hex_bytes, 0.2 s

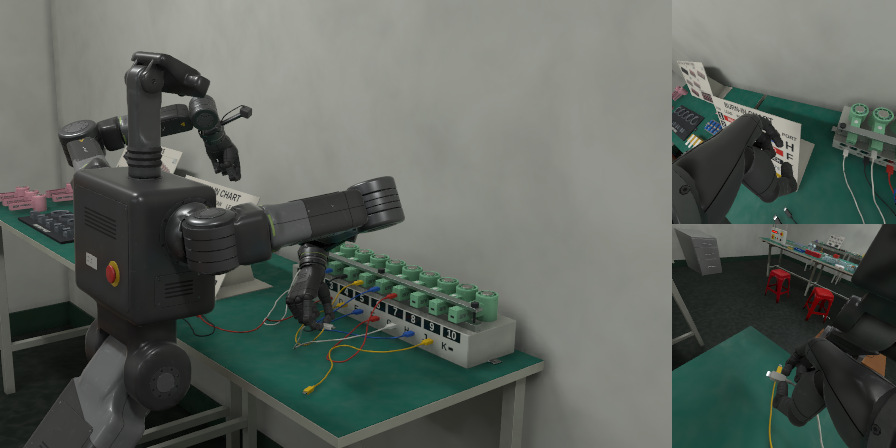R -17 663 1711, 34 91 -22, -54 0 -84, 2, tips 18 34 106, 19 57 108, 7 44 65, -10 42 58, -22 41 52. L -253 455 2231, 27 96 -11, -5 -10 -99, 13, tips 17 -27 107, 17 -67 108, 7 -43 74, -10 -40 66, -22 -40 59. Base. Camera 776, 0 25 97, 100 -1 0

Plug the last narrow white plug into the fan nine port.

9166707FA9098205B8FFF7FB8127F48047ED7F380080080080180C7F48008008007FB8017FE800800800DC0800800800800800800800800800800800800800800800800800800
